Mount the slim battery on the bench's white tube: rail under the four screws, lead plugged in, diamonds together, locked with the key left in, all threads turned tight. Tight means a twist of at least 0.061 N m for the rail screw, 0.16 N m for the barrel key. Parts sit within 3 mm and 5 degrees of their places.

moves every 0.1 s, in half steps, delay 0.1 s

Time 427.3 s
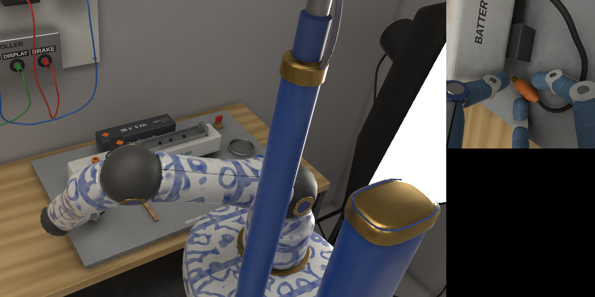C537 R435733485496561579504580439027t500478647i519510647m481510647e479633404

Ri500501500
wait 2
Ri500501500
hold
Rt500503500i498500500m502500500
R501500502502492499500t500506500i495498500m504498500
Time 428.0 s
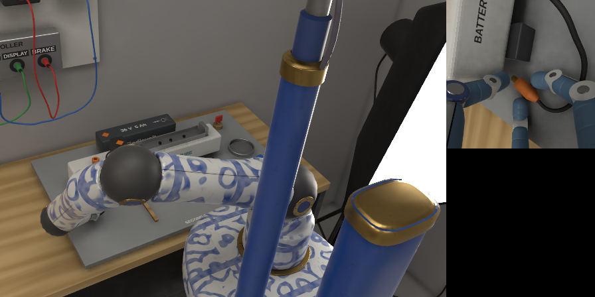C537 R435733485496561579504579439027t500478647i519510647m481510647e479633404

R501500502502482499500t500506500m505498500
R500500500500486500500t500506500i495497500m504498500
R499502498501494502500t500506500i495497500m505497500
R501504497t500506500i495497500m502499500
R501504497t500506499i500500499m500500499
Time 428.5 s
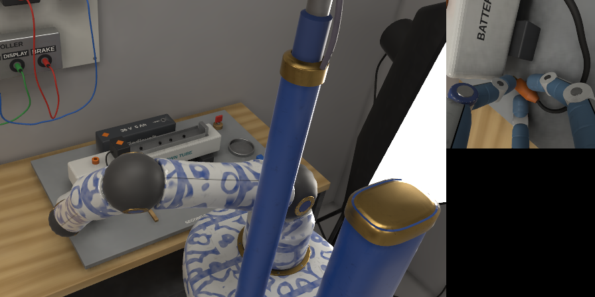C537 R435734485488560579509580441013t500488647i514507647m486507647e481634399

Rt500506499m500501499
R500502500t500503498i494498498m506498498
Rt500505497i489496496m510496496
Rt500505497i489495496m510496496
R501500497t500506497i489496495m511496495
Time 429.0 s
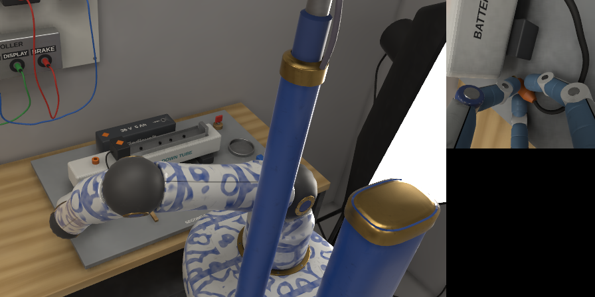C537 R435734485488560579509580441009t500492646i512505647m486506647e481635399

R502496495t500507497i488495495m512495495
R500492491i488496494
R501490490
R502488487t500503498i491497496m510497496
R503484485
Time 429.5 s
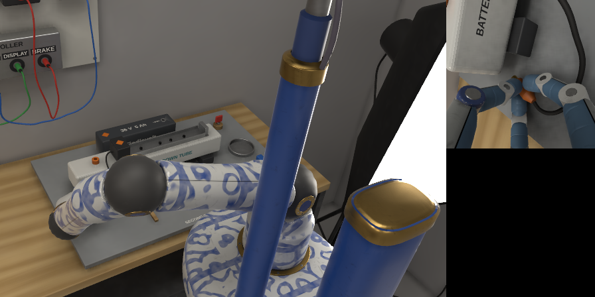C537 R435733483488560579509580441007t500493646i511505647m486506647e482632398

R504476482
R505472479
R502476483
R502484487
R501490493
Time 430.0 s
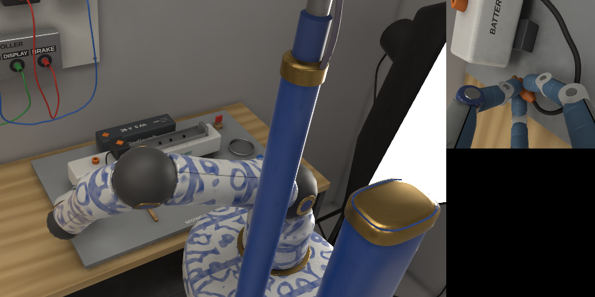C537 R436726478488560579509580441007t500493645i512505647m486506647e486626397

hold
hold
R500492500
R500480500t500504498i490496495m511495495
R500464500t500505498i489496495
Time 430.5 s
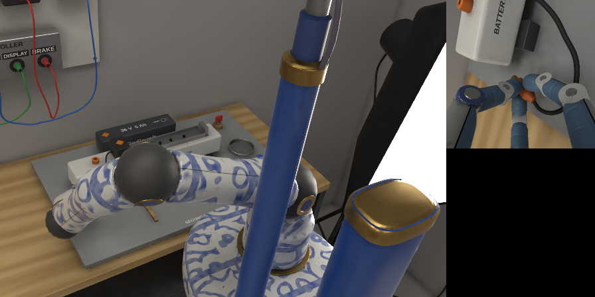C537 R436725477488560579509580441007t500493645i512505647m486506647e486625397

R501454502
R499450503500504500500
R498452505502508499500m512495494
R494466510504516498500
R491480516504524500500
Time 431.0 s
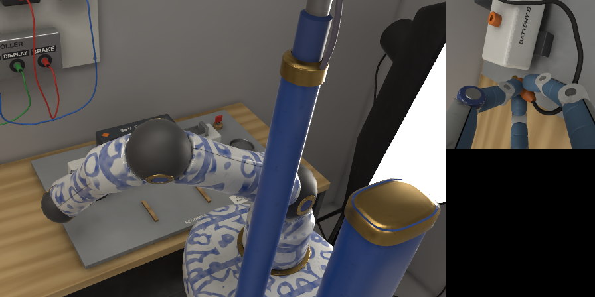C537 R436712478492559580507580441007t500494646i512504647m486506647e489616403

R489490522504530500500
R490494524504536500500
R489498526506538499500
R488498527505536497500
R488496527504534498500
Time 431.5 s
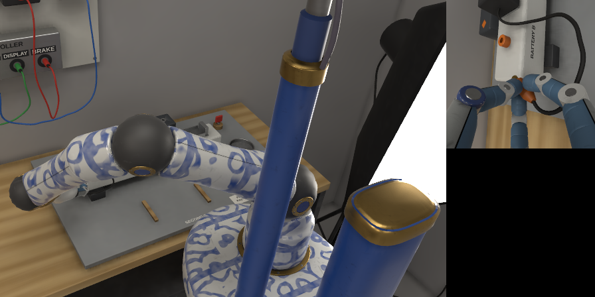C537 R433710484518555581490583445007t500494646i512505647m486506647e480625412

R489496526504534500500
R492500527506532499500
R494504526504528500500
R498508522503518501500
R502510515502508499500
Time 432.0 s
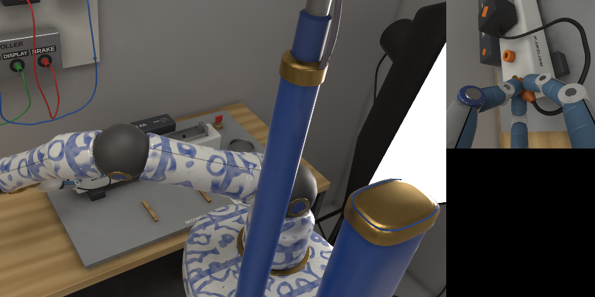C537 R432710491542552574475585454007t500494646i512505647m486506647e472637423

R502512508
R502512504
R501508502
R500504500
R500502500
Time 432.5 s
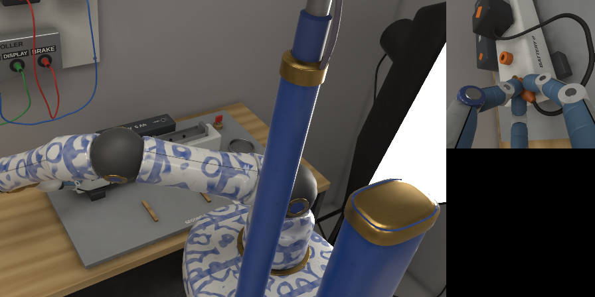C537 R432713492544552574475586455007t500493646i512504647m486506647e471639424

Rt500504498i492497496m509497496
Rt500501499i497499499m503499499
Rt500499500i500501500m500501500
Rt500499500i501501500m499501500
Rt500499500i502502500m499501500
Rt500498500i502502500m498502500
Rt500492500i504504500m495504500
Rt500490500m496505499
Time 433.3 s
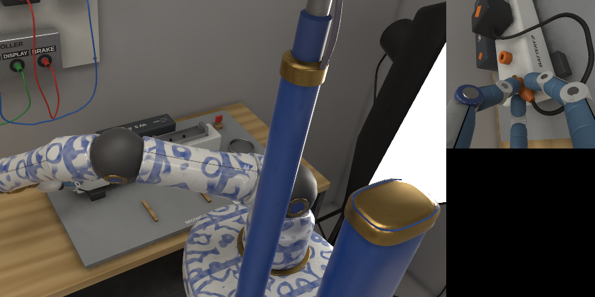C537 R432713492544552574475586455012t500490646i514505647m484506647e471639423

Rt500493500i501503499m496506499
Rm497506500
R500502500502500499500i499501500m498506501
R499504498513496495500
R498508496524492489500m499506502e497546465
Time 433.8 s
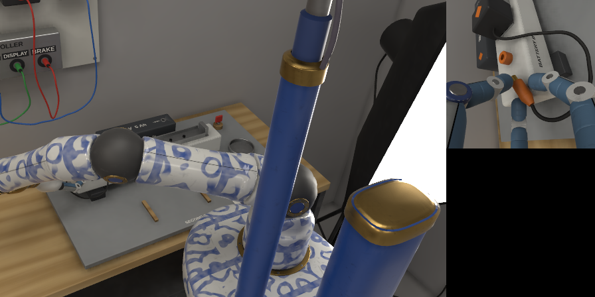C537 R432713492544550575476587456022t500482646i516509647m481509645e471641422

R500512496528490485500m498507503
R500512496530488484500
R500514496532488484500m498509503
R499514498529490486500t500502501i497498500m500506503
R500510500518494490500t500504501i495497500m503503502
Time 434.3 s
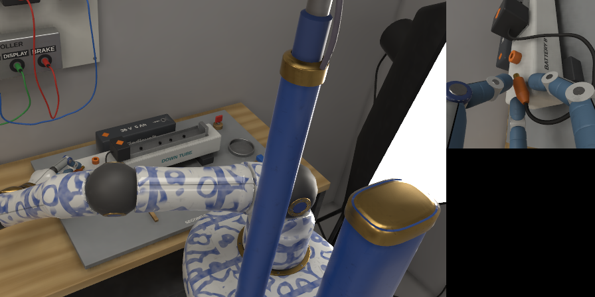C537 R432714492540521589491598481021t500482646i516509647m482505645e470657414

Rt500504501m503503502
Rt500506499i499500499m505503501
Rt500506499m506503501
Rt500502499i497499499m502505500
Rt500504498i492496497m506503498
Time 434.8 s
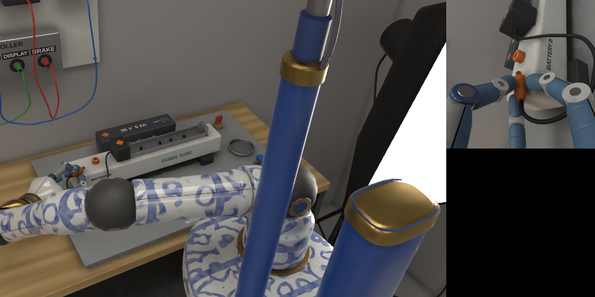C537 R431715491539516591494599486014t500487647i514508647m485503646e470659413

Rt500508495i487493494m511500495
R501502502t500511495i485492492m514498494
Rt500510495
hold
hold
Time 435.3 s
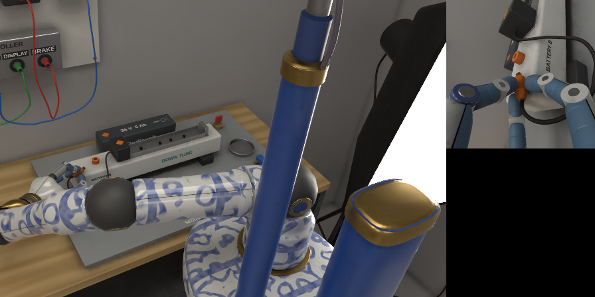C537 R432715491540516590494599485011t500488646i512507647m486502645e470659413

Rm512499495
R499498503
R499494503
R499490503
R499488503
R499492503t500507496m511496494
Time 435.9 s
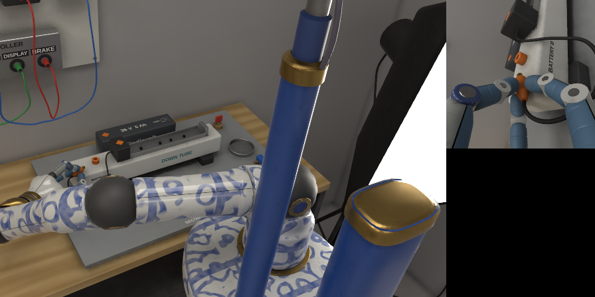C537 R432713492539516591494599485009t500490646i512507647m487504645e470657413

hold
R500498500
hold
Rt500509495i484491491m514494493
R500496500t500515491i477487484m521490487
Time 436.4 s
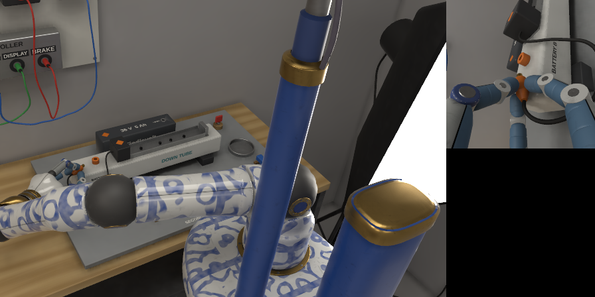C537 R432713492539516591494599485009t500489646i511507646m486504645e470657413

R500494500t500516491i476487483m522490486
R501490502494498501500
R503486505486498503500i477486484
R507484508476496506500m523491486
R508486510466494509500
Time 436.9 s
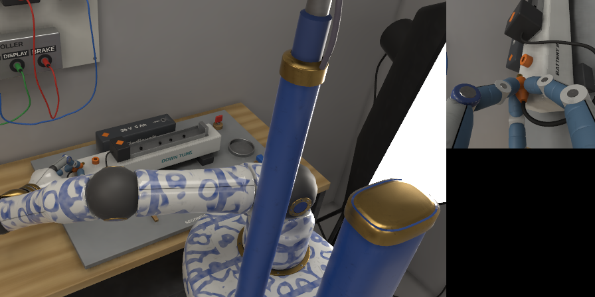C537 R432710493537526589492597475008t500490645i510507646m486502645e471648413

R510486510463494511500
R509486513460494511500
R509486516458492512500
R509484516457492513500
R510486515457494513500
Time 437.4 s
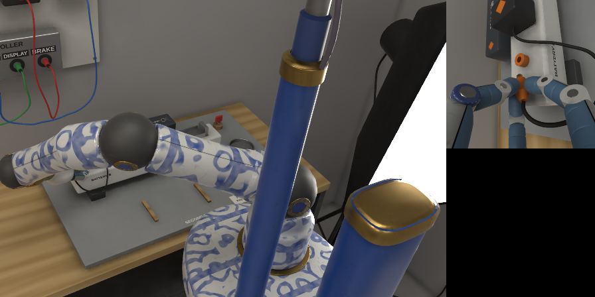C537 R434708496527561575486579441008t500490645i510507646m486502645e478623422

R510486515458494512500
R510486515458492512500
R510488515458492512500
R509488516457494513500
R510488518458494512500
